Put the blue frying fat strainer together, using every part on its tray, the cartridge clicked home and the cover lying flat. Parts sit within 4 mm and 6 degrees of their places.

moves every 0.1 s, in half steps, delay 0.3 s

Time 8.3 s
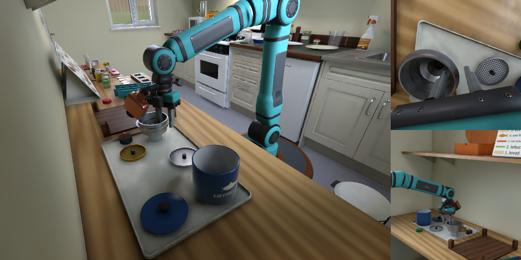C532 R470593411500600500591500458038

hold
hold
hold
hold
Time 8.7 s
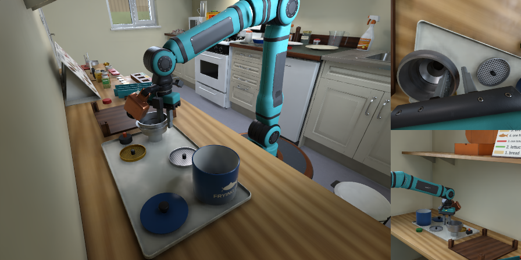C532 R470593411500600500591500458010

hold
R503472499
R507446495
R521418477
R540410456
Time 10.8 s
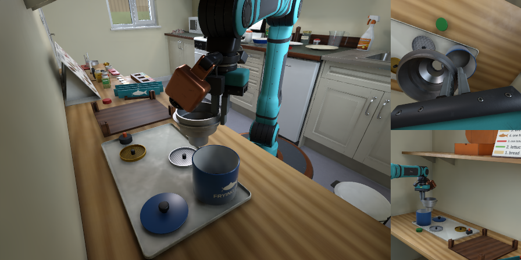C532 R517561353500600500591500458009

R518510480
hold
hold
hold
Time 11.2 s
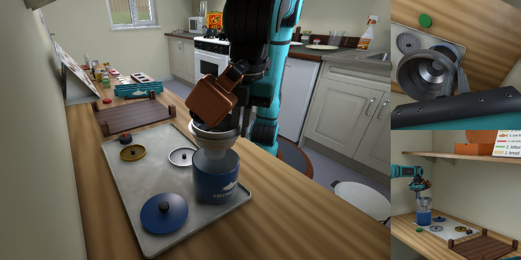C532 R525563344500600500590500457009

hold
hold
hold
R499496502
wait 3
R501522503502500505500
R501548503503500511500
R501568503504500514500
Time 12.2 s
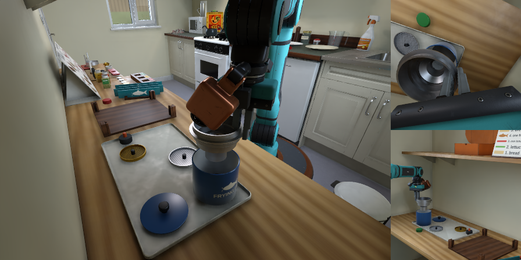C532 R525563344501600500590500457009

R499570502506500514500
R498562504508500515500
R498552504508500515500
R501534503
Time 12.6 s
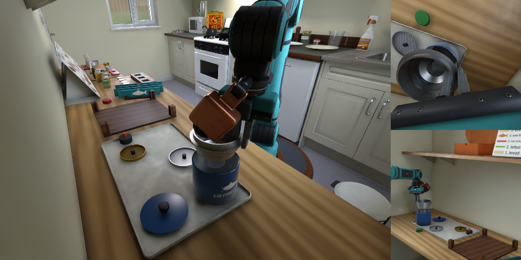C532 R524574344494600502590507457009

R504520502
R504508500
R507504499
R505502498500500500500
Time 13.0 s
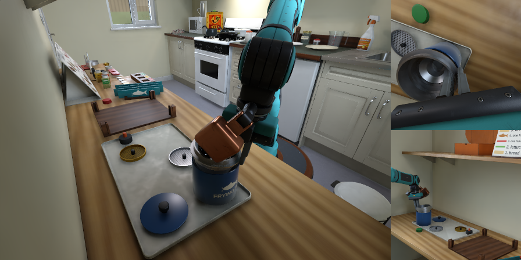C532 R524582344487599506590514458009

R504504500497500496500
R502506501495500488500
R502506501492500485500
R499504502492500485500
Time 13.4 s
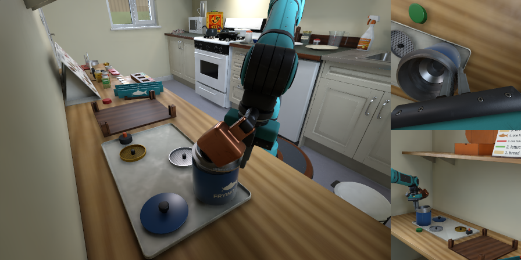C532 R525583344488599506590514458009

R499500502493500487500
hold
hold
hold
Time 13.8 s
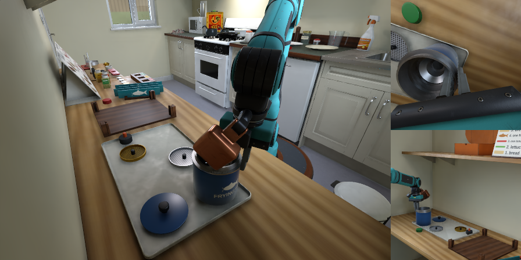C532 R525585344497600501590503457009

R501498503500500500518
hold
hold
hold
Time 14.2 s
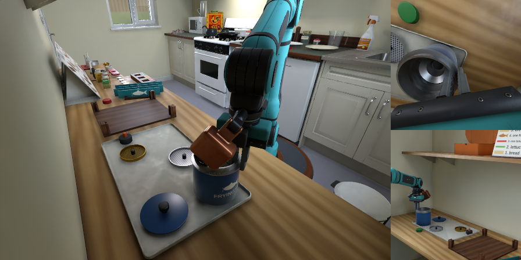C532 R525585344499600500590500457009

R500494500
R499474502
R498450504
R485432515
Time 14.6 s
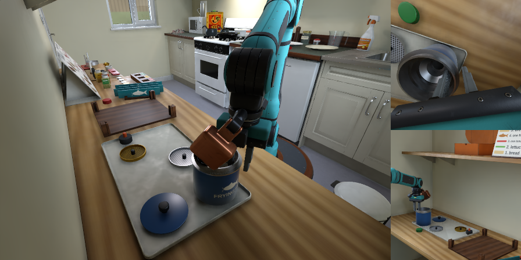C532 R525585344500600500590500457027

R465432527500500500508
R437448546
R418466560
R406484570
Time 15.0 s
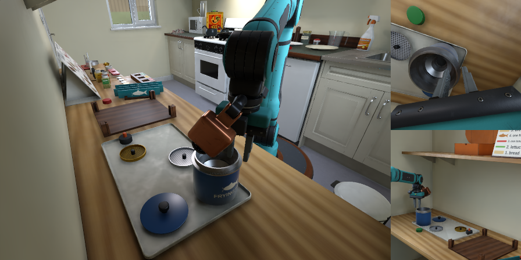C532 R523575346500600500590500457029

R402496572
R400506571
R400512571
R402516572
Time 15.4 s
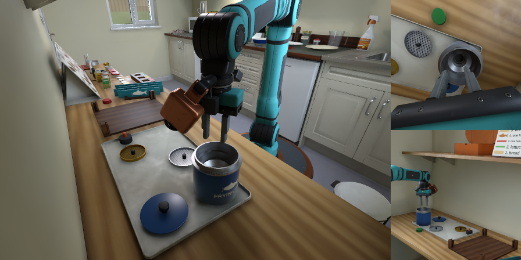C532 R506571357500600500590500457035

R402518572
R402520572
R403522570
R403524570
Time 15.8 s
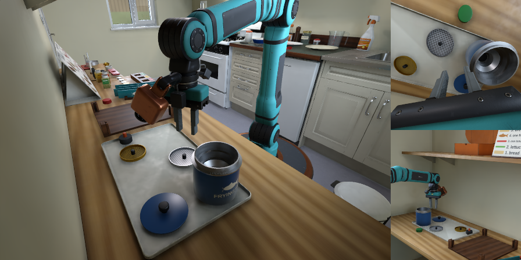C532 R488574370500600499590500457035

R403526570
R403528570
R406528570
R406528570
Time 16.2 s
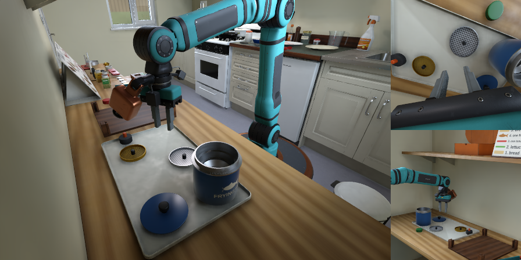C532 R470578383500600499590500457035

R406530570
R404532569
R407532568
R410534565
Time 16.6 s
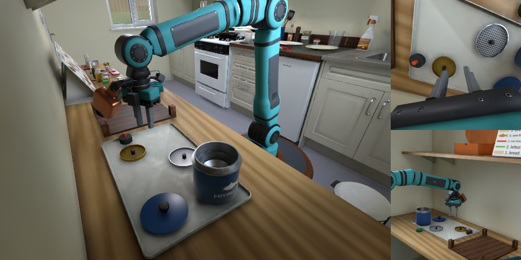C532 R452584396500600499590500457035

R415536561
R432532550
R451526537
R475514521
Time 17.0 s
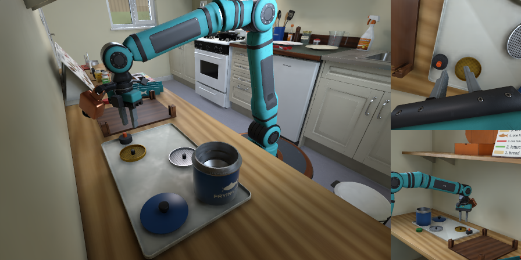C532 R435591408500600499590500457035

R491504509
hold
hold
hold
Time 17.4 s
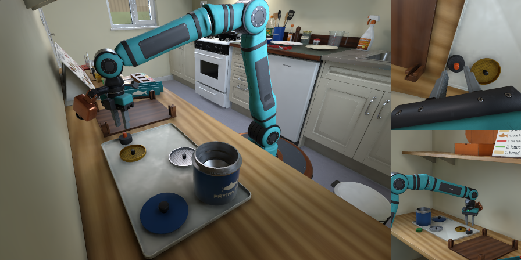C532 R428594413500600500590500457035

hold
R504496500
hold
hold
R503498499
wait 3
R503512499
R504528497
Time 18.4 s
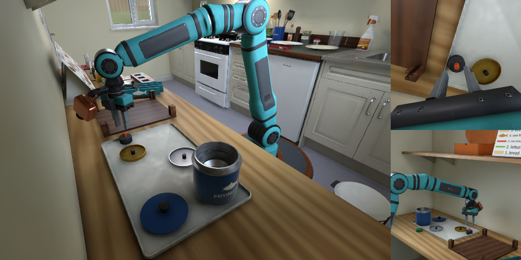C532 R428594412500600500590500457035

R504540497
R503540499
R504532502
R504522502
R502508501
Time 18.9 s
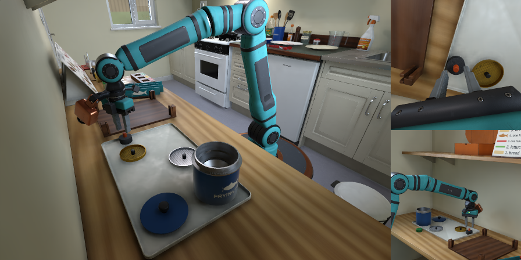C532 R428600412500600500590500457035

hold
hold
R502498501500498500464
hold
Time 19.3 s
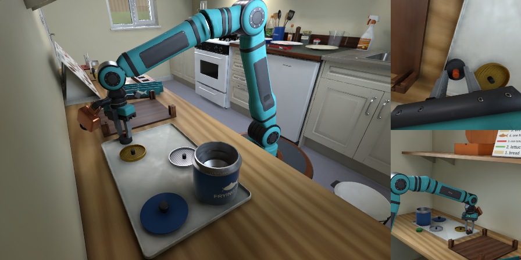C532 R428604412500600500590500457035

hold
hold
hold
hold
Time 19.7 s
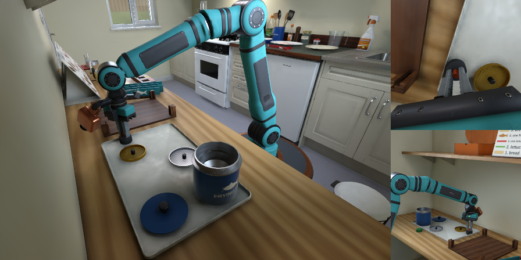C532 R428604412500600500591500458013

R504482500
R506456497
R521430486
R544414469
R569416453
R584424441
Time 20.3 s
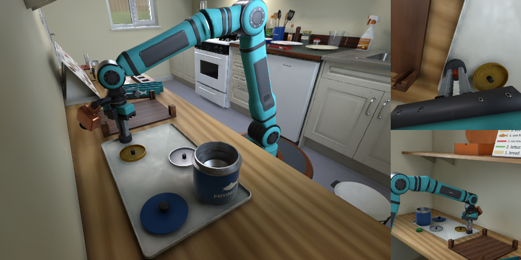C532 R429600412500600500591500458013

R594436435
R599446431
R601452427
R601458427
